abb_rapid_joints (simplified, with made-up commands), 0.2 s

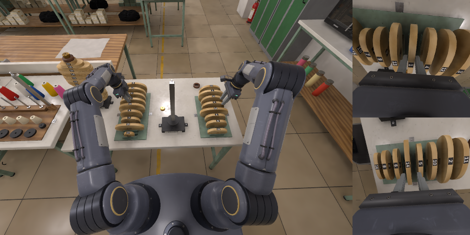R joints 2 51 -23 66 15 64 66, 585 -301 158, 0 26 -97, 100 0 0, 31. L joints 11 69 -7 38 1 73 76, 661 286 108, 0 -26 -97, 100 -1 0, 20. Torso joints 534. Base. Camera 46 -2 788, 56 -2 -83, -3 -100 0
T_ROB_R: MoveAbsJ [2.4,51.0,-23.3,65.9,14.6,64.4,66.3], v10, fine, tool0;
T_ROB_R: g_MoveTo 31.1;
T_ROB_L: MoveAbsJ [10.9,68.5,-6.6,37.6,1.3,72.9,76.0], v10, fine, tool0;
T_ROB_L: g_MoveTo 20.3;
Set_torso [533.8];
Set_base [0.0,0.0,0.0];

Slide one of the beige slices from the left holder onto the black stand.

T_ROB_L: MoveAbsJ [10.9,68.5,-6.6,37.6,1.3,72.8,76.2], v10, fine, tool0;
T_ROB_L: g_MoveTo 0.4;
Set_base [0.0,0.1,0.0];
